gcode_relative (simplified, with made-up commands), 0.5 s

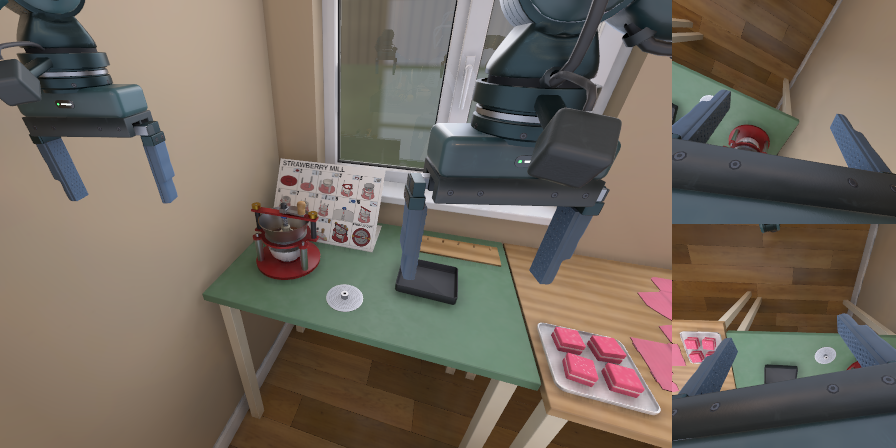R 334 -112 481, 0 0 -100, 0 100 0, 110. L 443 293 495, 0 0 -100, 0 100 0, 110. Base. Head 3 31. Camera 119 5 652, 85 4 -52, 5 -100 0

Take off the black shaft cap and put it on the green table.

T2 G91 G1 X19.1 Y-21.3 Z-27.8 A-0.1 B-0.1 C7.5 S70.8
